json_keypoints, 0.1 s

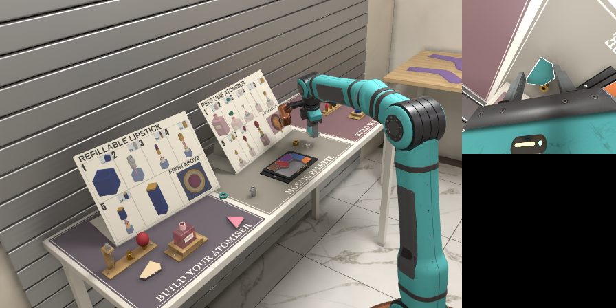R 570 -513 947, 8 -28 -96, -59 76 -27, 57. Camera 41 966 1701, 47 -75 -47, -87 -48 -10
{"arm": {"points": [560.5, -479.1, 1061.5, 592.7, -542.4, 957.4, 547.2, -484.1, 936.3]}}

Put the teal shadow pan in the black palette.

{"arm": {"points": [544.1, -455.7, 1064.1, 581.2, -520.7, 964.2, 561.3, -458.9, 940.5]}}
